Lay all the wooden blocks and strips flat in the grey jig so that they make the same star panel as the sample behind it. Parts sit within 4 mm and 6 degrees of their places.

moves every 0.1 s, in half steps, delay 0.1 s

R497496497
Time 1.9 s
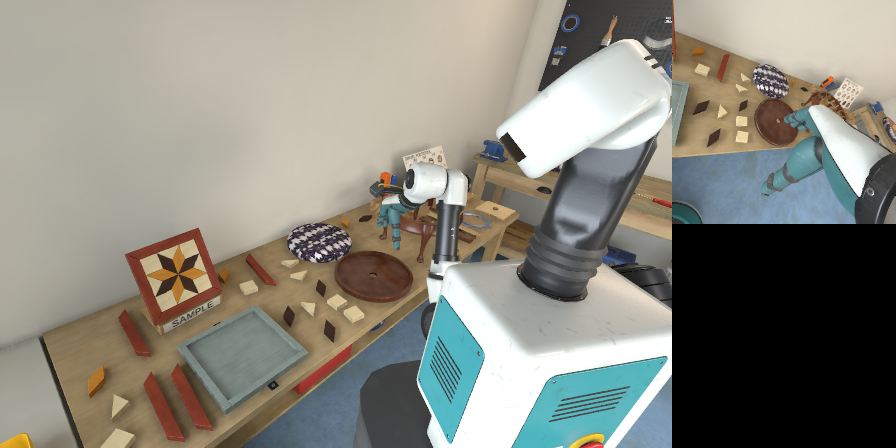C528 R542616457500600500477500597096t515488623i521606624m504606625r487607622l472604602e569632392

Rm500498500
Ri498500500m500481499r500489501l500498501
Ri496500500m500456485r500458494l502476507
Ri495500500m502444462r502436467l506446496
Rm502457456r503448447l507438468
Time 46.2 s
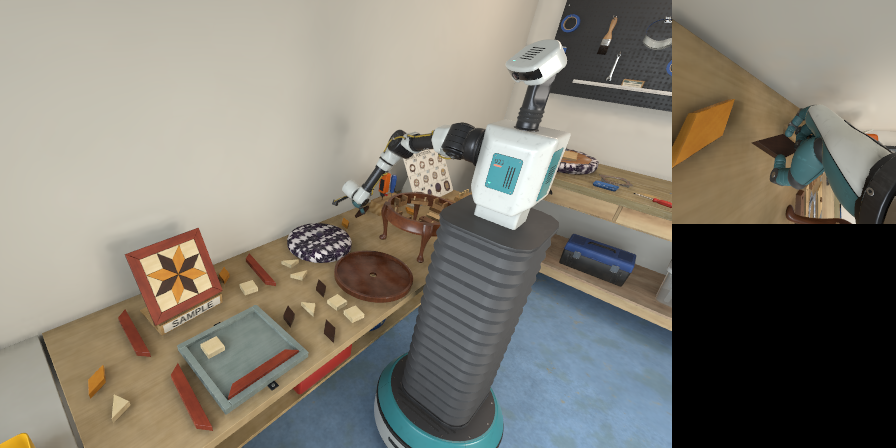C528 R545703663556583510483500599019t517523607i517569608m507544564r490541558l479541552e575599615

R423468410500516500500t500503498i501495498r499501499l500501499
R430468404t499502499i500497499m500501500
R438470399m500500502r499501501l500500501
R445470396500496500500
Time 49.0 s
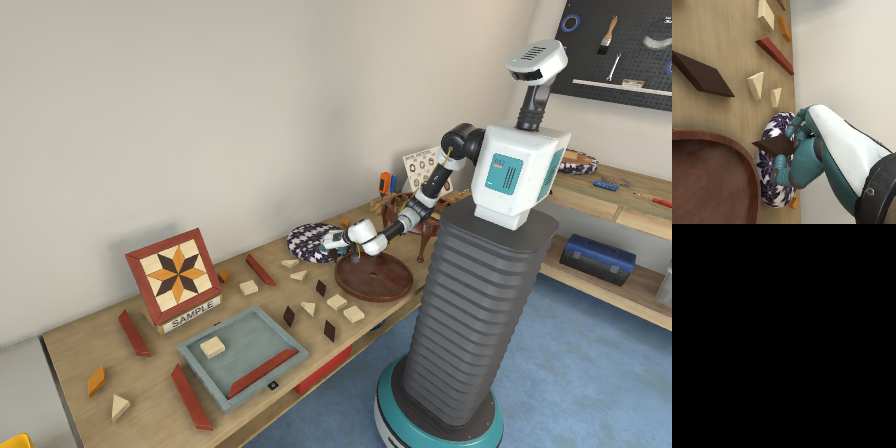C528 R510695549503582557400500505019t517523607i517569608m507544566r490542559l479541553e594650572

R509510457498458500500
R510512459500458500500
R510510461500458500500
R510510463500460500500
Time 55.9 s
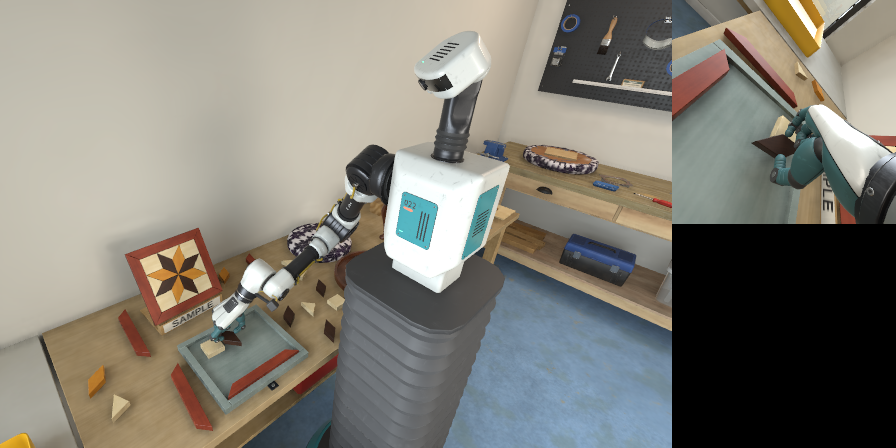C528 R432707446488599511427499432019t517523607i517569608m507544565r490542558l478541553e513640509

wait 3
R500498498
hold
hold
R500502498500498500500
R500508500
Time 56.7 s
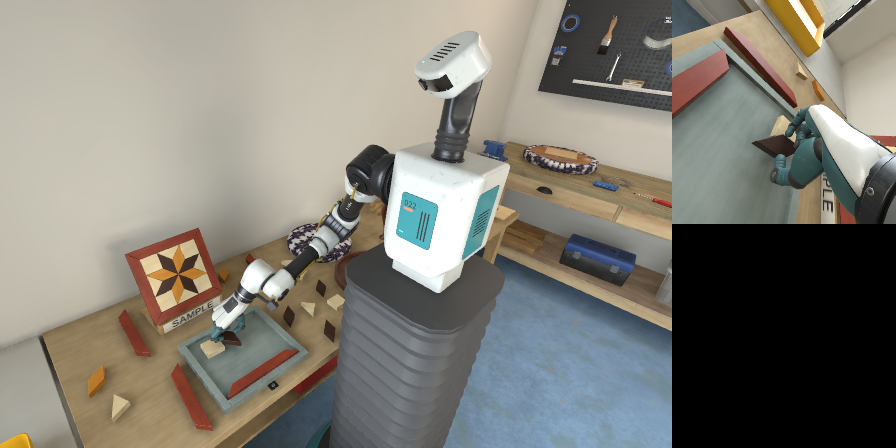C528 R432708447488599511427499431019t517523607i517569608m507544566r490541559l478541554e513640509

R500514500
R500518498
R500518496500498500500
R500514496500496500500t500501499i501497499
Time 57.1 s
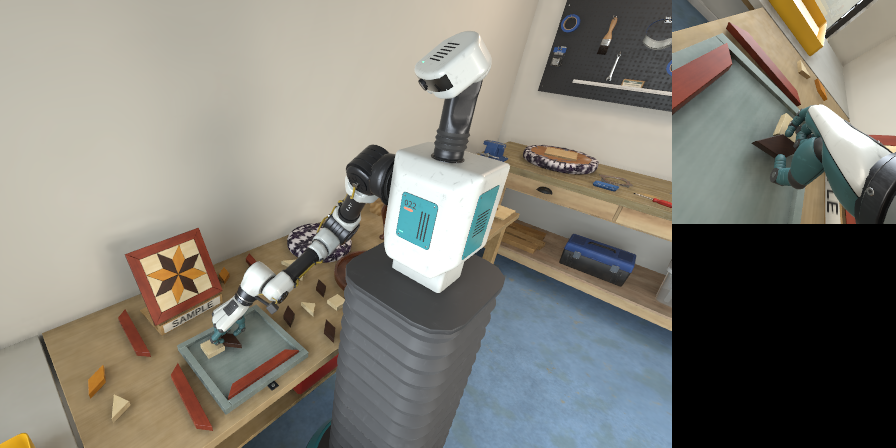C528 R432711447488599511428499431019t517523607i517569608m507544566r490541559l478541554e513641508

R500506498i500499500
R500502500t500499500i500501500
Rt499497500i499503500
R500500498
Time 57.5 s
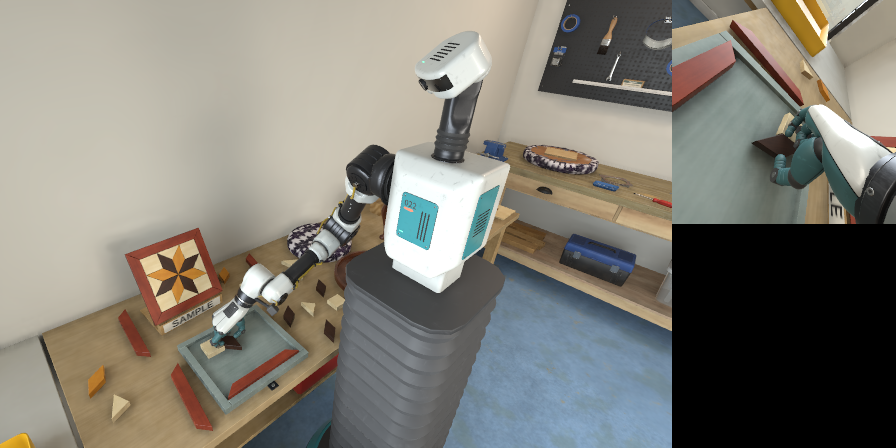C528 R432713447488599511429499430020t517523607i517570608m507544566r490541559l478541554e514641507

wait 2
Ri500502501
R500488498i499503501
R500468498
R498460498495500493500m500500502r500500501l500500501
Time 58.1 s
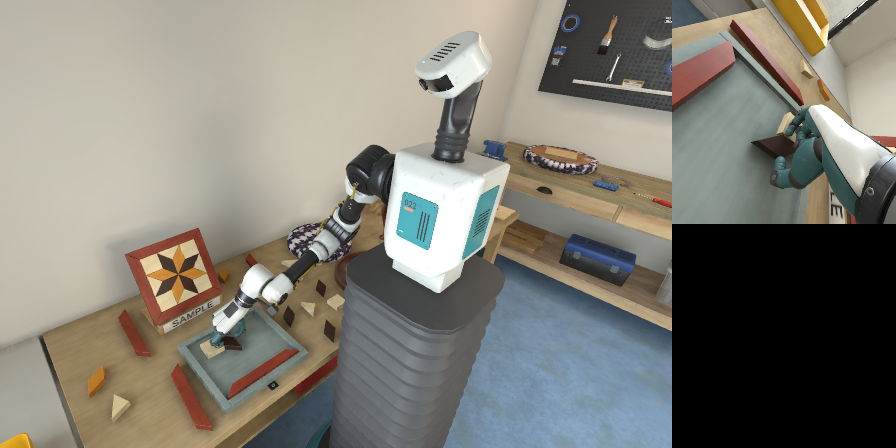C528 R432712447488599511429499430023t516520607i517572608m507544566r490541559l478541554e514641507

R496472500486498483500t500501500m500499504r500499503l501499503
R495488493482500478500t499492505i499510507m500499505r500498503l501498503
R488490477487500485500t500488513i499514516m500500505r500498503l501499504
R483490452493502493500t500484516m500500504r500500502l500499502
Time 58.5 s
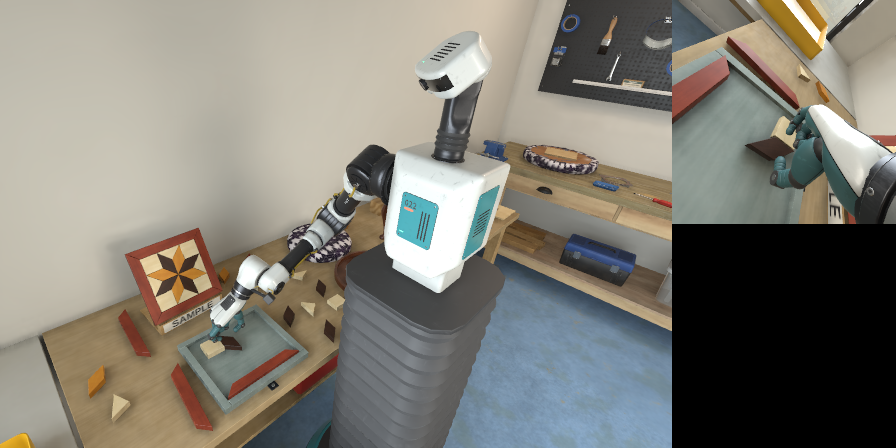C528 R431707447497600503429500429026t516519608i516576610m507543570r490540562l479540556e507635513

R475492427498504498500t501490512r500500502l500500502
R469494409500506498500t499495505i500502502r500500502
R465496402l500500501
R462498398500504500500r500501502
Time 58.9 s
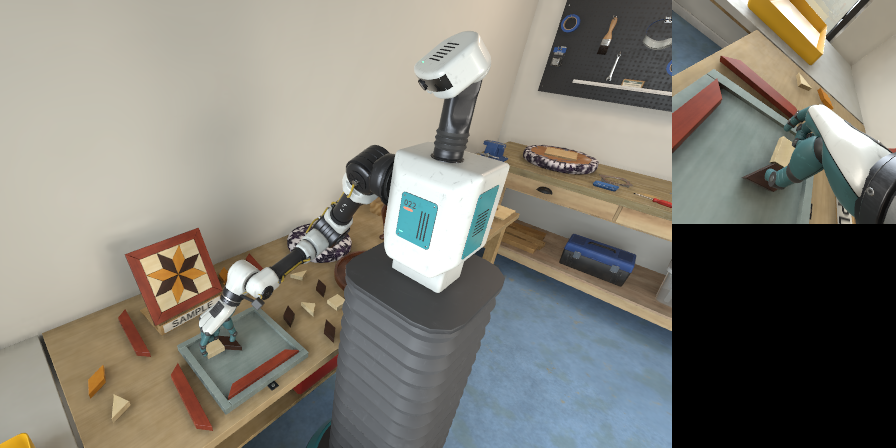C528 R427706434500600500427500431047t516504624i515588625m507543574r490540564l479539559e505643501

R462498400500506502500
R464496398500506502500
R464496398502506502500
R469498409502504500500
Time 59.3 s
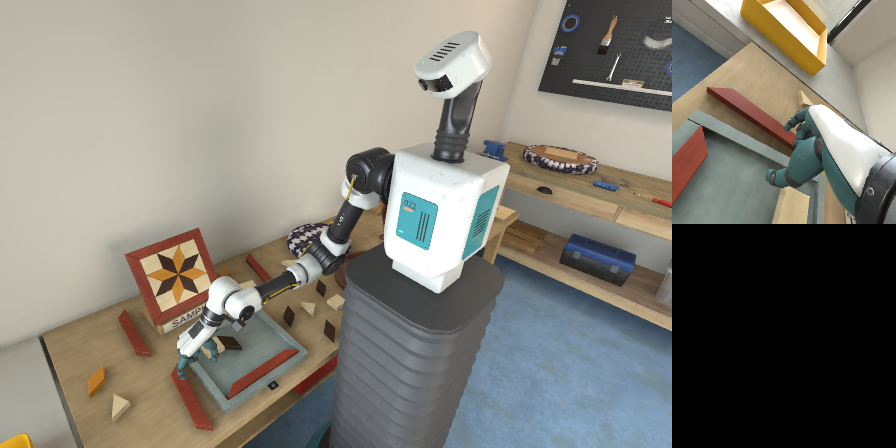C528 R419706415500600500425500434048t515504624i515590625m507543574r491540566l479539559e502652476

R475500427500504500500
R485500452
hold
R500496496
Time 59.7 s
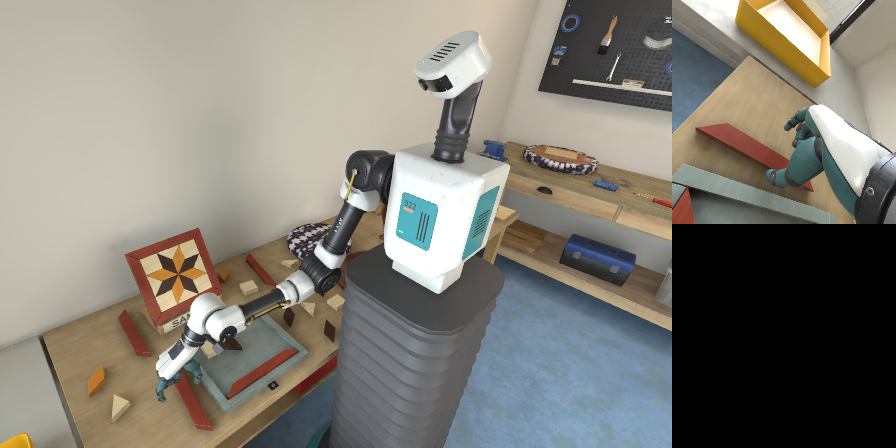C528 R413707400501600500424501435048t515504624i515590625m507543574r491540566l479539559e498652458

hold
hold
hold
hold
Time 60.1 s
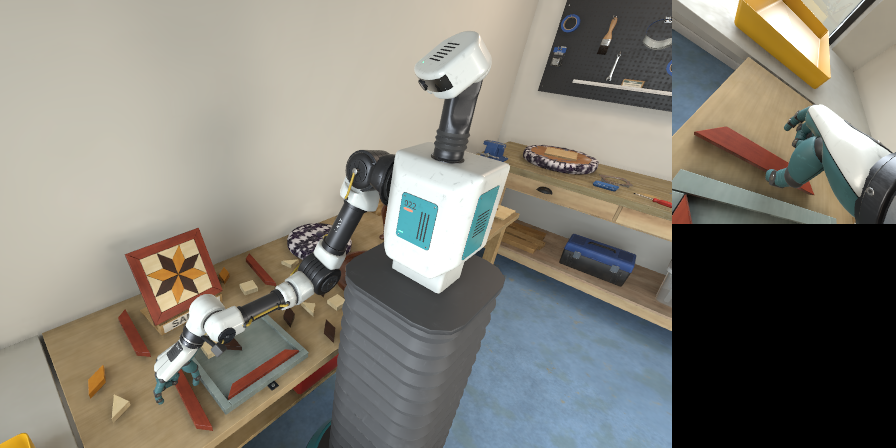C528 R413707399500600500424500436048t515504624i515590625m507543574r491540566l479539559e498652458

hold
R504496500
hold
R502496500
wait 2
R502514500
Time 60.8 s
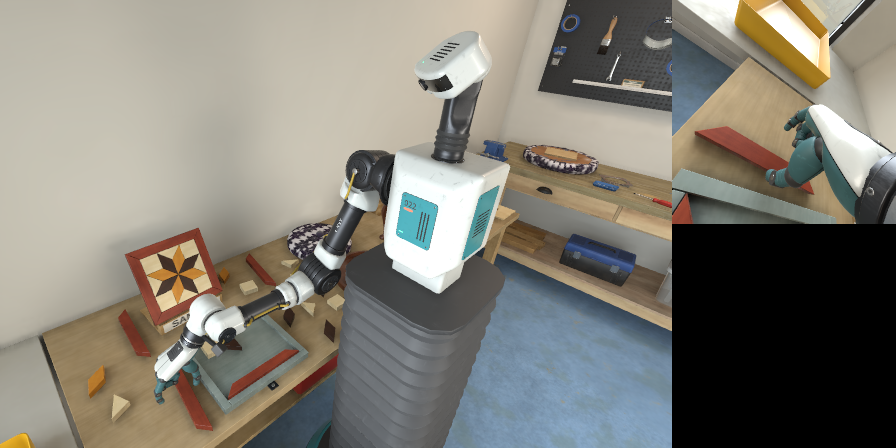C528 R413707399500600500424500436048t515504624i515590625m507543574r491540566l479539559e498652458

R502528500
R502538498
R500530498
R497518494
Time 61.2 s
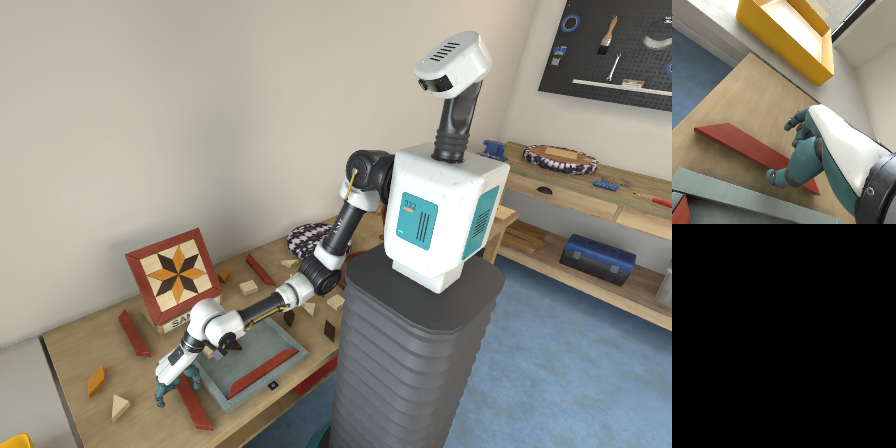C528 R413711399501600500424501435048t515504624i515590625m507543574r491540566l479539559e498652457

R493506491
R491500491
R495498493t500501499i500498497
R500494498t500503500i500497500r500500499
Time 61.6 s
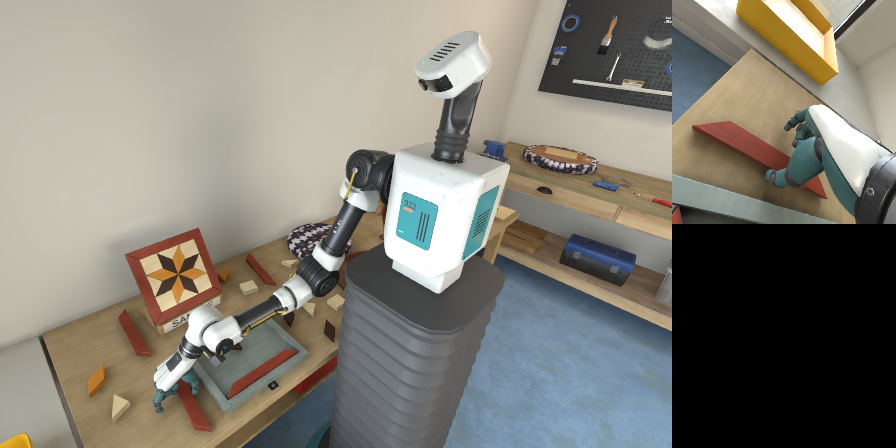C528 R412714398500600500424500435048t515503624i515590625m507543574r491540566l479539559e497651454

R508486505t500508501i500493501m500500498r500500497l500501498
R519480516t501511500i501490501m500500497l501500497
R526476521t501510500m500500497r500500497l501501497
R523480516t501507499i501494499m500500497r499500497l501501498
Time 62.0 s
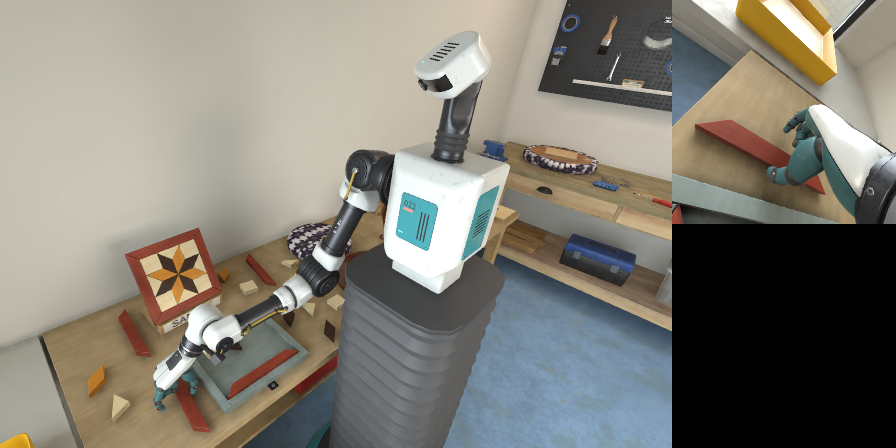C528 R413713399500600500424500436038t515510624i515583625m507543572r491541564l479539558e498652456

Rt499494496i499505492m500500503r499500503l500500503
Rt499493493i499506492
Rt500496490i500501486
Rt501507486i501493489r500500501
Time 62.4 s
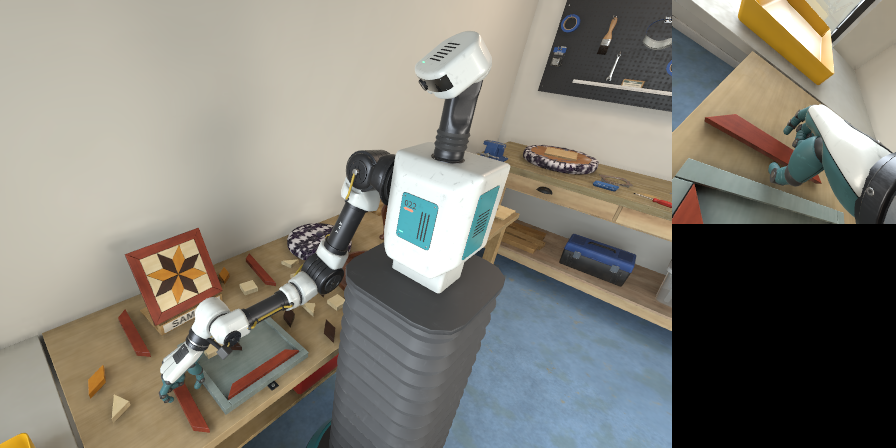C528 R415711401500600500424500436036t515511620i515581618m507543573r490540565l479539559e500653459

Rt501511489i501490492
Rt500505495i500501500
Rt500504497i501496498m500500499r500500499l500500499
Rt500500499i500498499m499500500r501500500l501500500
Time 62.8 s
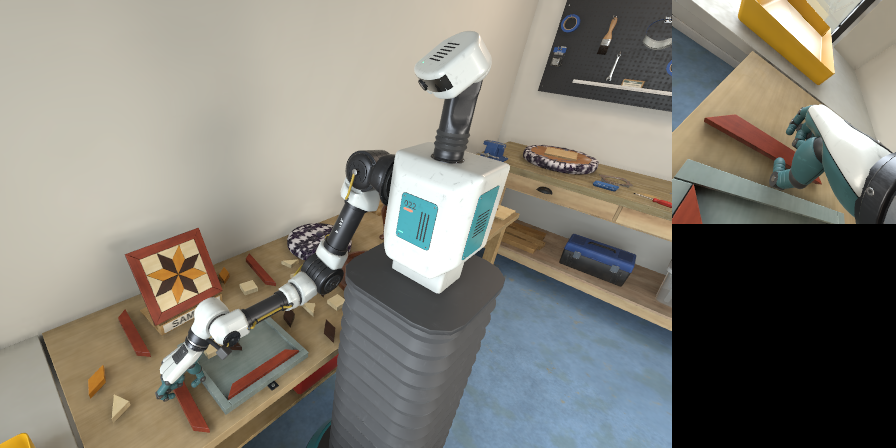C528 R415711401500600500424500436025t516519607i516574608m507543574r490540566l479539560e500653459

Rt500503499i501494498m500500499r500500499l500500499
Rt500504499i500495499m500500497r500500497l501500497
Rt501503500i500499500m500500501r499500500l500500501
R502498500t501500500i500499500m500500501r500500501l500500501
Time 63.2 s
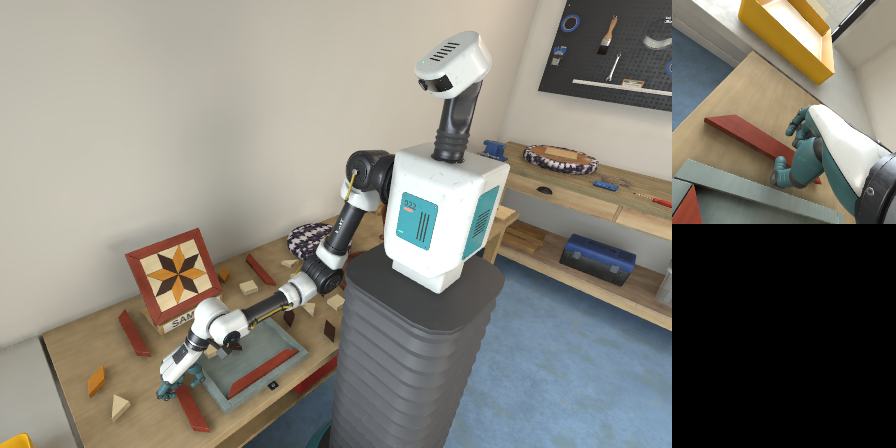C528 R415711401500600500424500436021t516521606i517570607m506544573r490540565l479539558e500653459

Rt501500501i500502501m500500502
hold
Rt500501500
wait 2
R500514498
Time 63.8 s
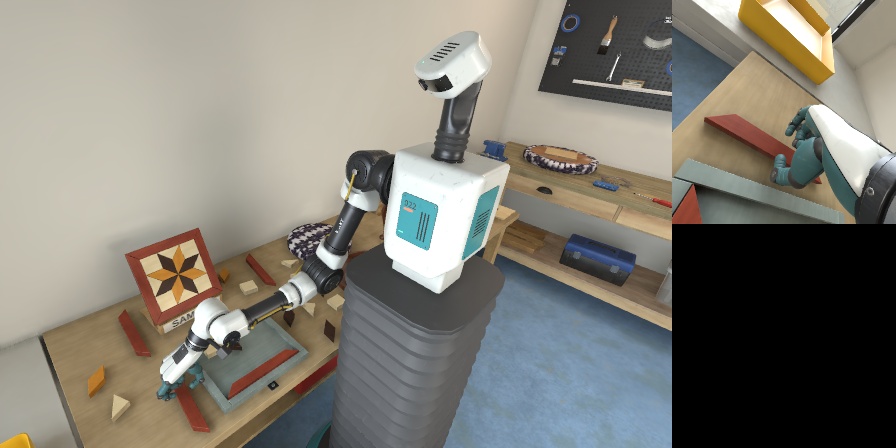C528 R415711401500600500424500436019t517523606i517571608m506543574r490540566l478539559e500653459

R500530498
R502534498
R502526498t500505500i500495500
R502514498
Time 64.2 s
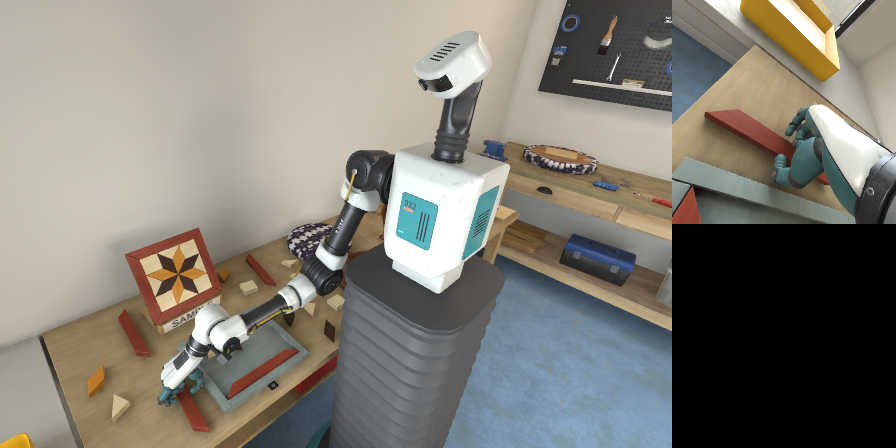C528 R415716401501600500424501435019t517523606i517571608m506543574r490540566l478539559e500652458

R502504500500498502500i500495500
R502498500t500498500i500499500
Rt500501499i501497499m500500499r500500499
Rt500503498i501495497m500500497r500500497l501500497
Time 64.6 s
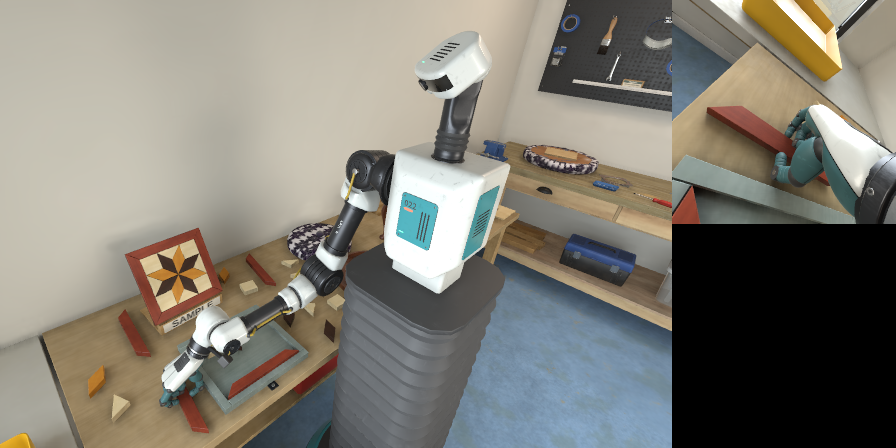C528 R415718401500600500424500435015t517525607i517568608m506543574r490540566l478539559e500652457

Rt500505498i501494497
Rm500500497r500500497
R502486500t500506498i501494498m500500497r500500497l501500498
R502466500m500500497l501501498
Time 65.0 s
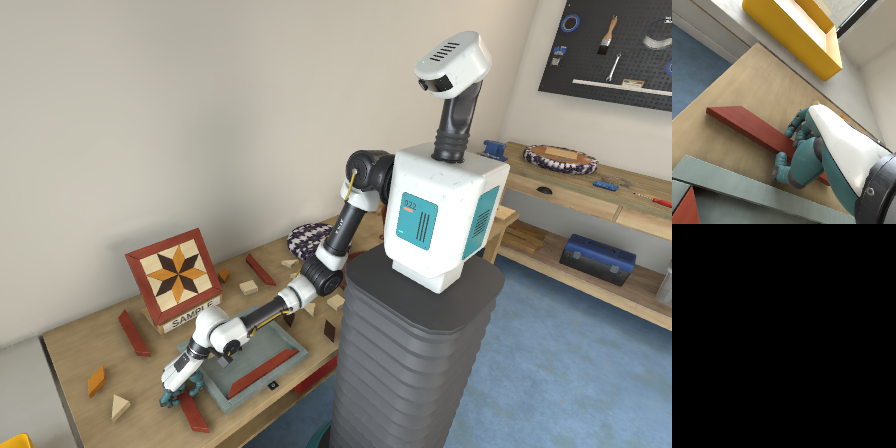C528 R415718401500600500424500435014t517526606i517567607m506544571r490540563l479539557e500652457

R502448504500498500500m500500497r500500497l500500498
R503440510500492500500m500500497r500500497l500500498
R504446522500482500500
R507458535500472500500i501493498m500500497r500501497l500501498
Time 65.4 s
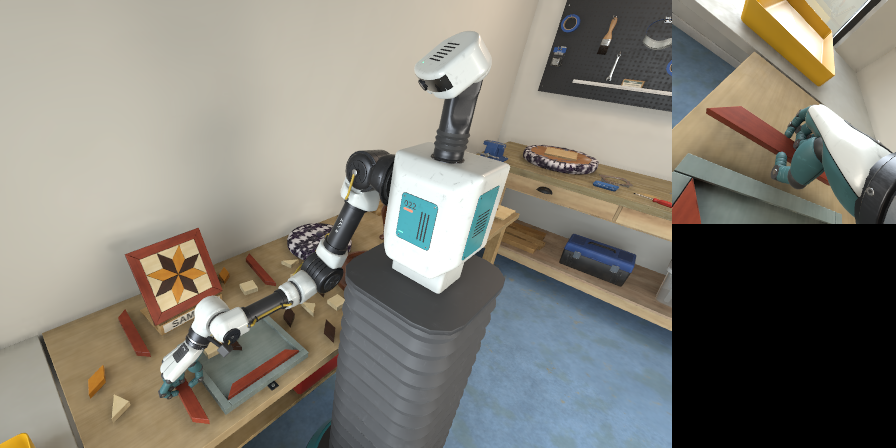C528 R415709402500600500426500432014t517527606i517567607m506544567r490540559l479539554e500652460

R510476545500464500500
R509488547500460500500
R509494549500460498500m500501498r499501499l500501499
R509496551500458498500
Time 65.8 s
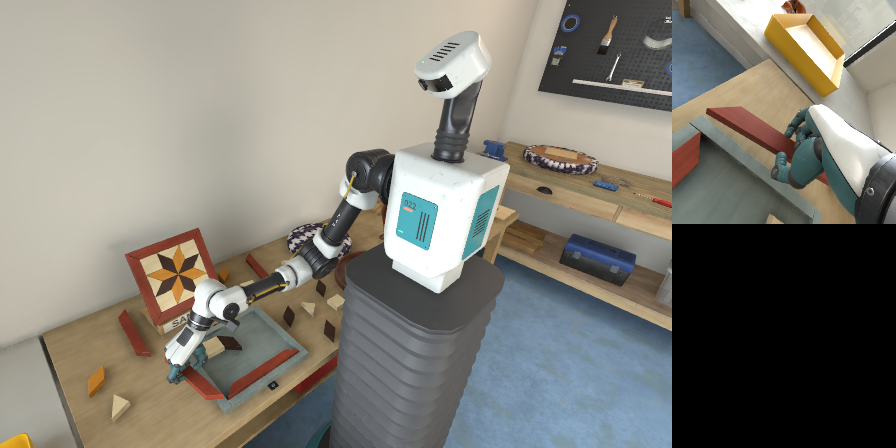C528 R417705411499600500445500417014t517527606i517567608m506544564r490541557l479540552e496650473

R509496551500458500500
R509496551500458500500r500501499l500501499
R509496549500460500500
R509498551500460498500
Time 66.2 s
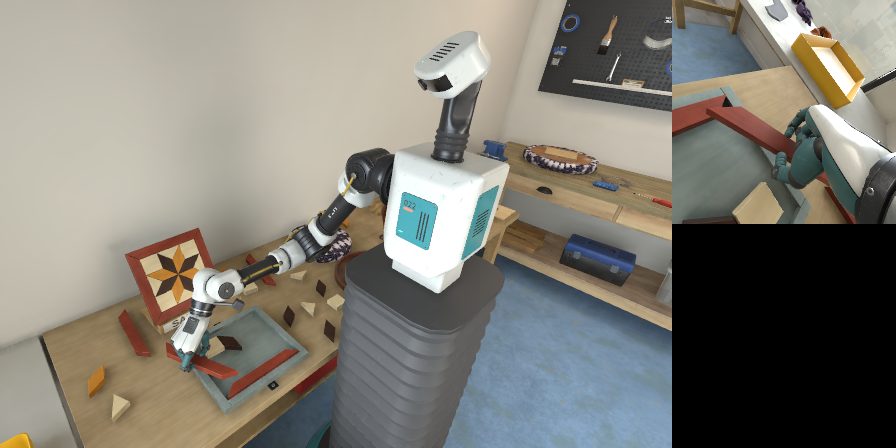C528 R418705421499600500470500405014t517527606i517567608m506545563r490542556l478542551e491644485

R509498551500460498500
R509496551500458500500
R509496551500458500500
R509496549500460500500
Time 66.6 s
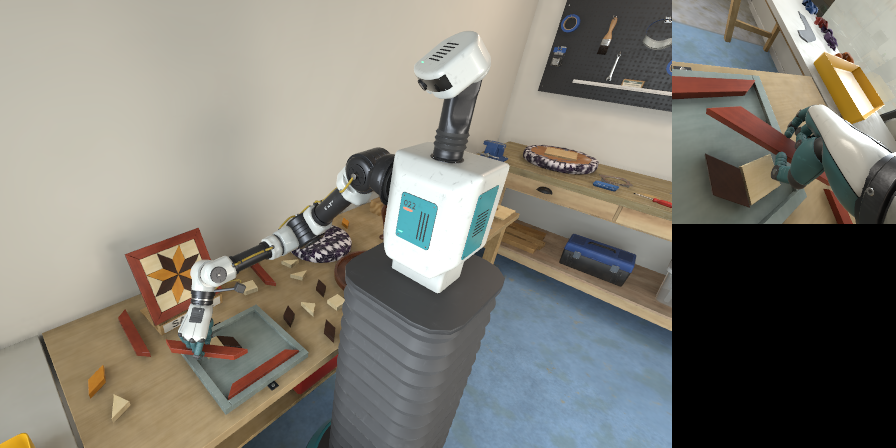C528 R420705431499600500498500400014t517527606i517567608m506545563r490542556l478542551e485638494

R509496551500460498500
R509496551500460500500
R509496551500458500500
R509496549500458500500
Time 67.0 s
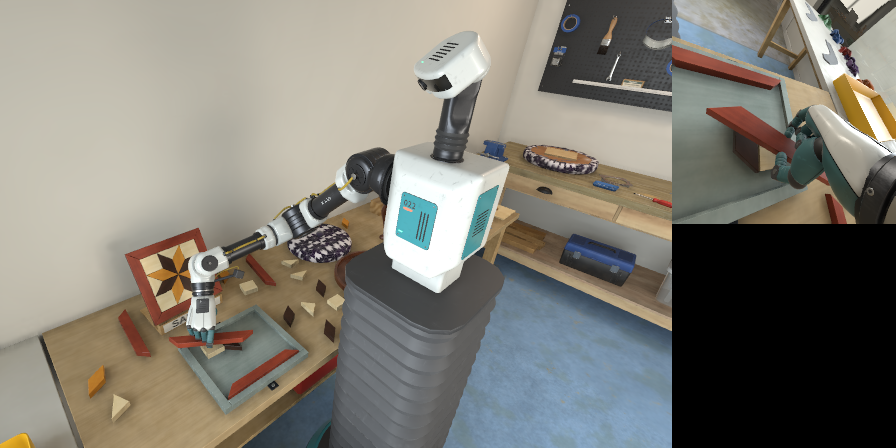C528 R422705441499600500525500403014t517527606i517567608m506545563r490542556l478542551e481632498

R509496549500458498500
R509496551502460498500
R509498551502460500500
R509502551502458500500
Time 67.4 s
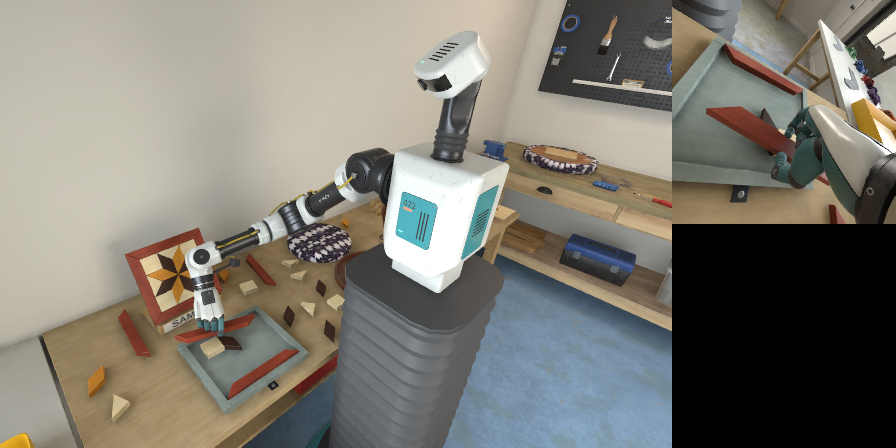C528 R423705451500600500551500414014t517527606i517567608m506545563r490542556l478542551e478630498

R510508545500462500500
R509516535500470500500
R506516521502482500500
R503508508
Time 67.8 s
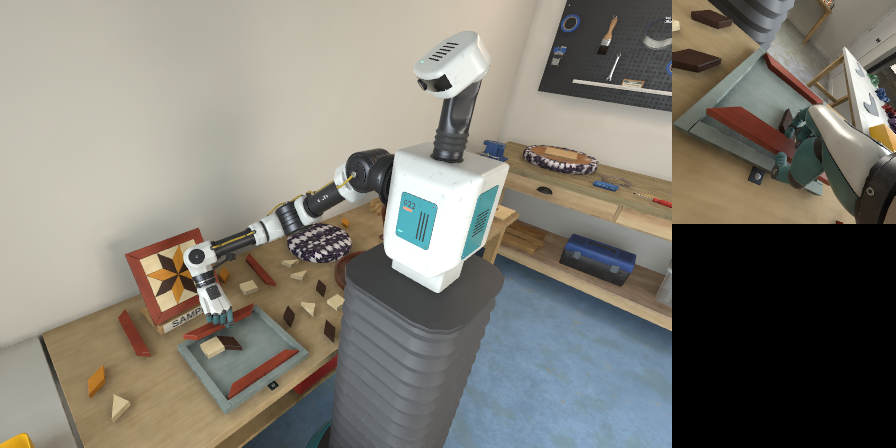C528 R425708460500600499569500428014t517527606i517567608m506545563r490542556l478542551e476629496

hold
hold
R502496500500500500500
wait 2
R502502498500500498500
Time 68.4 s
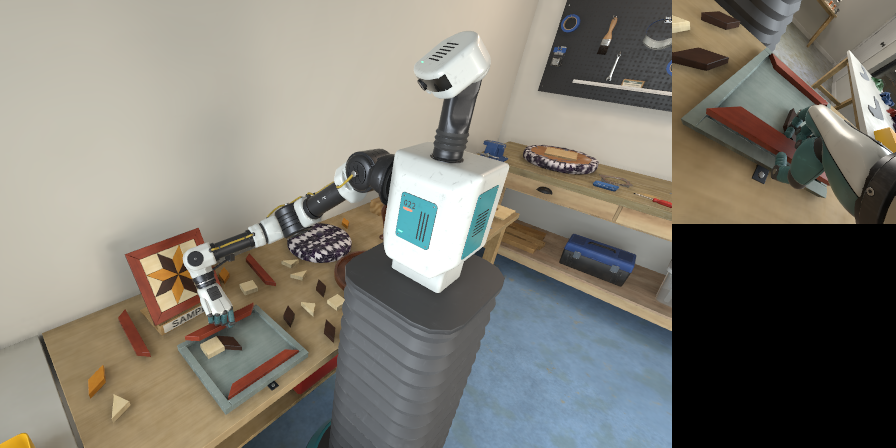C528 R425708460500600500571500429014t517527606i517567608m506545563r490542556l478542551e476630494

R504508496502500498500
R504510496
R504508498
R504508498
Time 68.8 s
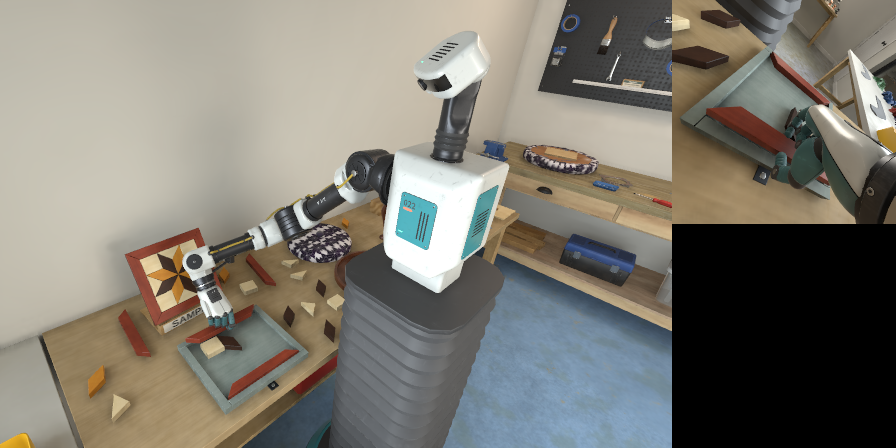C528 R425710460501600501571500429014t517527606i517567608m506545563r490542556l478542551e476631492

R504508496
R502508496500498500500
R502510498
R502508498
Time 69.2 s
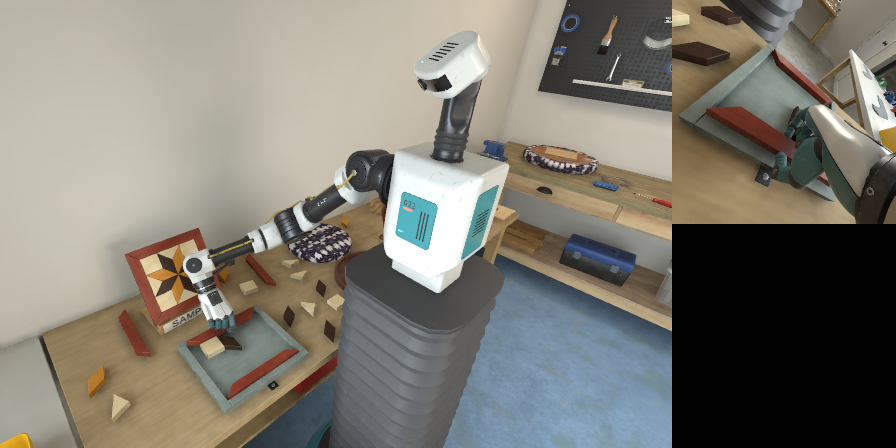C528 R425713460501600501571500430014t517527606i517567608m506545563r490542556l478542551e476633490

R504506498t501504499i501495498r500501500
R502502498t500501499i500498499r500501500
R502500498t500499500i500501500r500499500
R502498500t499497500i499502500r500499500
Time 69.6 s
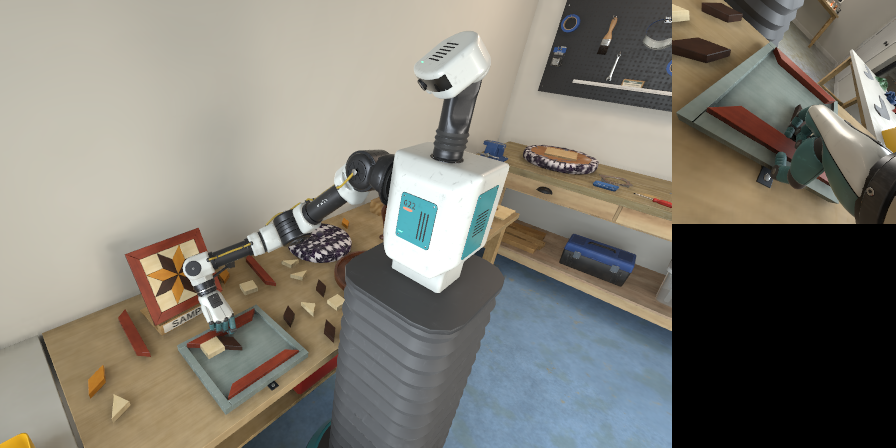C528 R426715460501600501571500430014t518527606i517567608m506545563r490543556l478542551e476633488

Ri500502500
hold
Rt500501500
Rt500501500m500499502r500500502l500499501
R502484498m500499506r500499504l500498504
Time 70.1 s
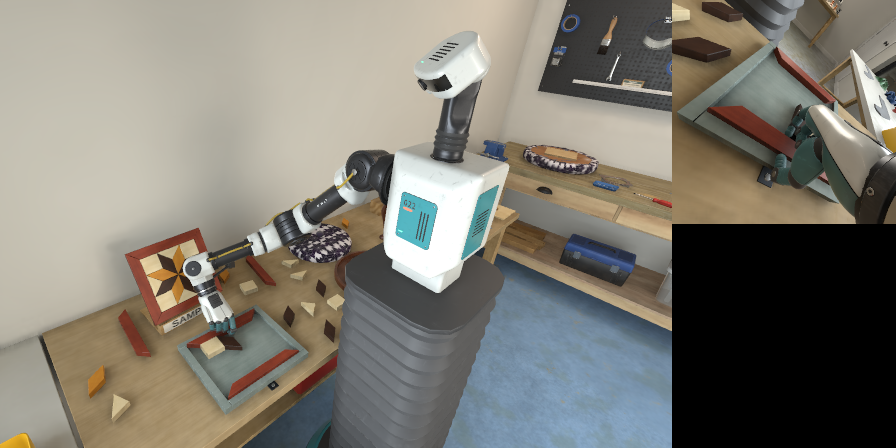C528 R426715460501600501571500430018t517524607i517569608m506545563r490542556l478542551e476633488

R502464498m500498507r500497504l501497504
R506452499500498500500t499489503i498511503m500499507r500499506l501499505
R518456496500492502500t498487506i498514507m500500506
R535468491498484502500m500501504l500500503
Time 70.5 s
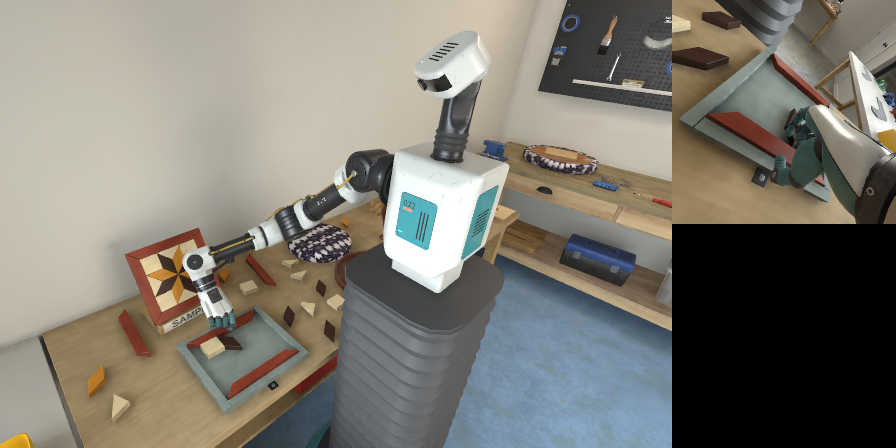C528 R426709460501600501572500431024t516520608i516575610m506542571r490540562l478539556e476632492

R550482485498474502500r500500502
R560492482500468500500t499497503r500500502l500500502
R564498480500464500500t499498502r500500502
R566498480500464500500t500499501l501500501
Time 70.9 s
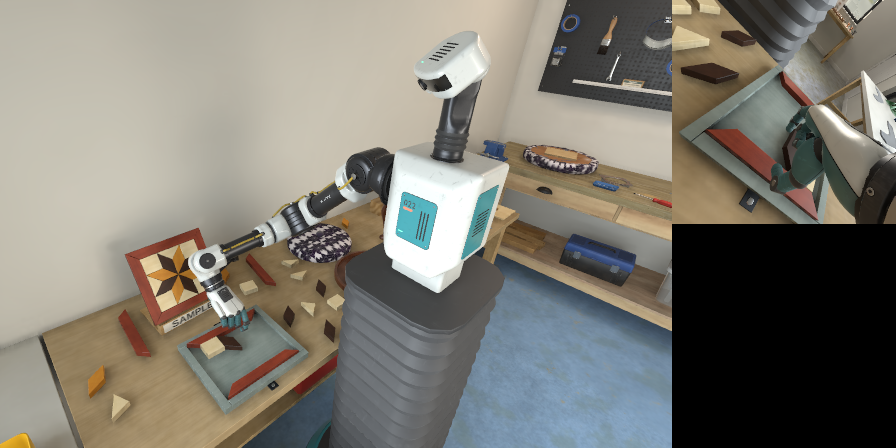C528 R435706457499600500583501445038t515511614i515583615m506543574r490540565l478539558e480631499

R568498479500462498500r500500501
R562498480500466498500
R550498485500474500500
R531496491500482500500
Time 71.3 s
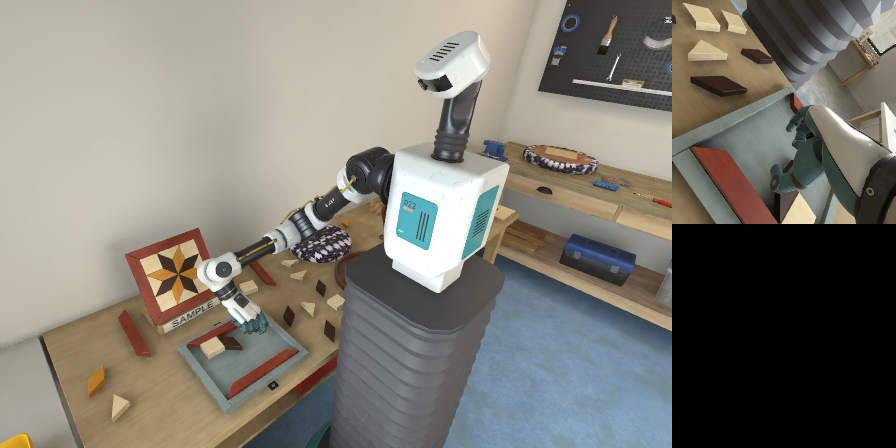C528 R448706453500600500594500466038t515510614i515583615m506544574r490540566l479539559e486635499

R515496495
hold
hold
hold
R502498498
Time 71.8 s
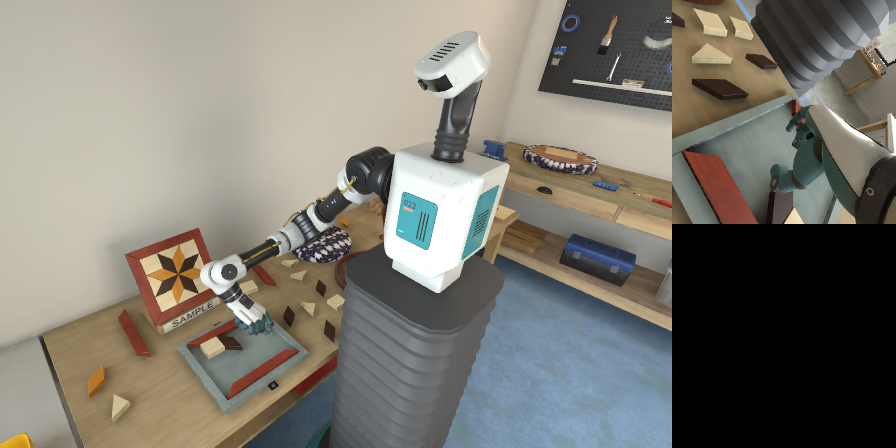C528 R451706452500600500596500472038t515510614i515583615m506544574r490540566l479539559e488637499

hold
R502498498
R502498498
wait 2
B499501497
B494504487
B488508472
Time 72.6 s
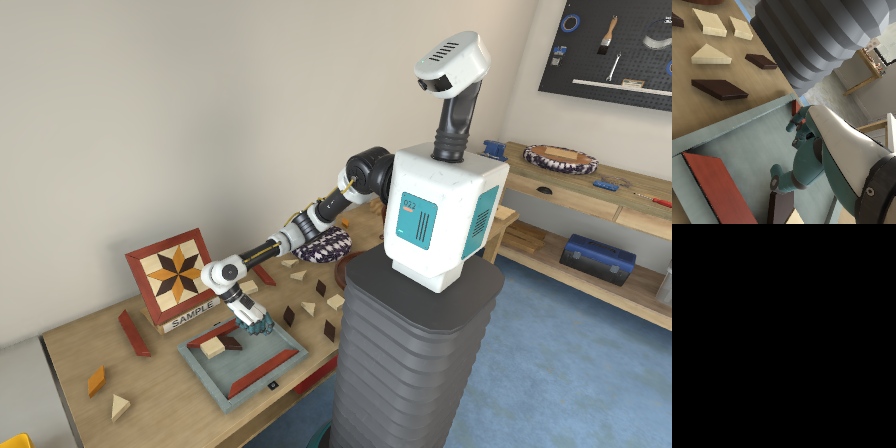C528 R451706453500600500596500471038t515510614i515583615m506544574r490540566l479539559e489637499

B482513457
B478517445
B473520435
B470522427
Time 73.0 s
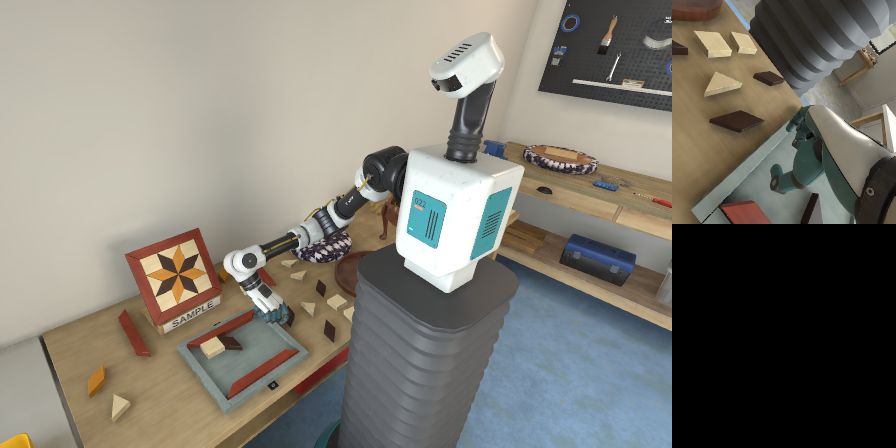C528 R464706468500600500591500459038t515510614i515583615m506544574r490540566l479539559e505637508

B469524423
B469524422
B470523426
B473521432
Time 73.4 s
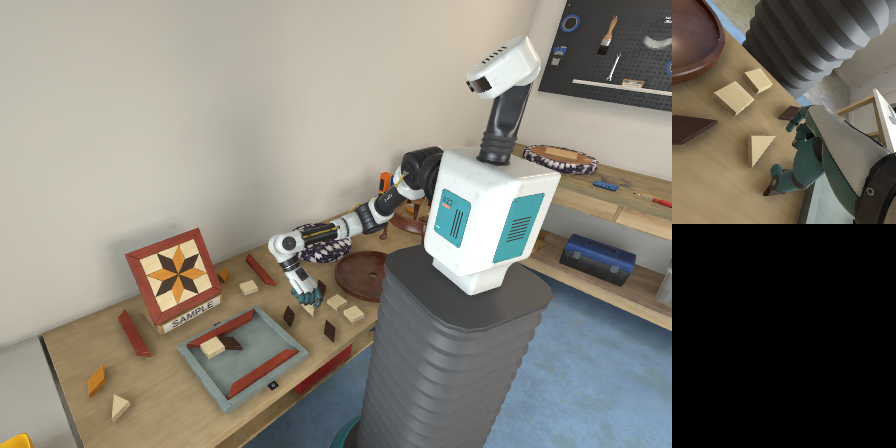C528 R491706489500600500580500440038t515510614i515583615m506544574r490540566l479539559e538637519

B476518441
B481514453
B486510466
B492506480
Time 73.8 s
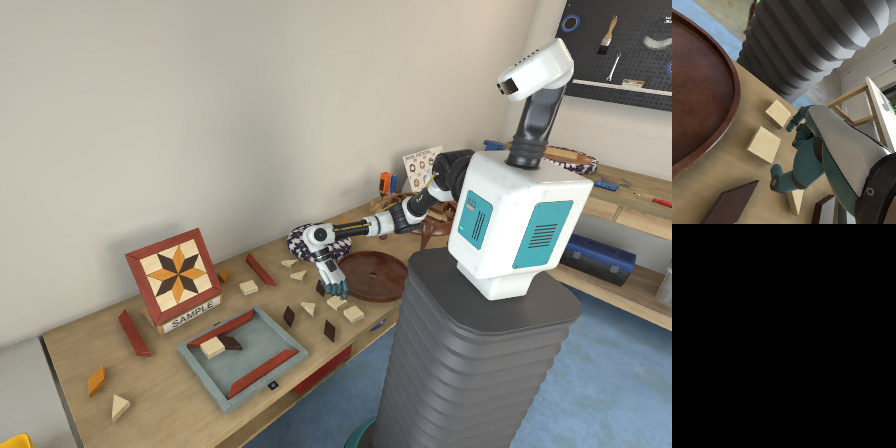C528 R513706501499600500570500428038t515510614i515583615m506544574r490540566l479539559e566637523

hold
hold
hold
hold
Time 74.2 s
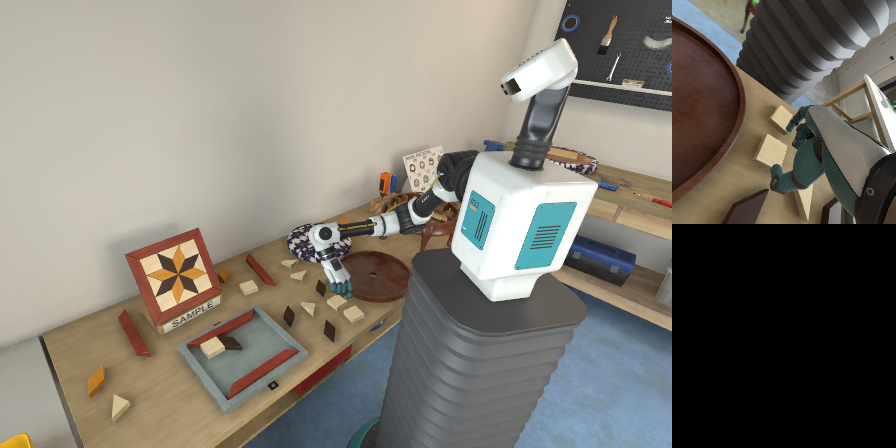C528 R516706502500600500568500427038t515510614i515583615m506544574r490540566l479539559e572637523

hold
R499530494
R497562493500498500500
R496562491
